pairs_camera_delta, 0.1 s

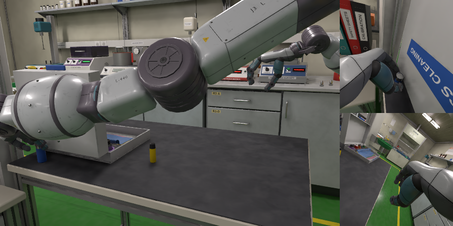R 367 -121 1116, -28 88 38, -85 -41 32, 46, tips 21 25 153, 30 91 155, 6 91 155. L -440 103 895, 30 56 77, 91 8 -42, 46, tips 22 -25 153, 30 -91 155, 6 -92 154. Base. Camera 377, -3 -97 -25

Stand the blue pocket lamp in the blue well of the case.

R: position x=+0 y=+0 z=+0 grip=-1 thumb thumb_x=+0 thumb_y=+0 thumb_z=+0 index index_x=+0 index_y=+0 index_z=+0 middle middle_x=+0 middle_y=+0 middle_z=+0 | L: position x=+2 y=+7 z=+6 rotation rx=-0.1 ry=+0.0 rz=+0.0 grip=-6 thumb thumb_x=+0 thumb_y=-3 thumb_z=+0 index index_x=+0 index_y=+2 index_z=+0 middle middle_x=+0 middle_y=+2 middle_z=+0 | base forward=+0 left=+0 turn_left=+0.0
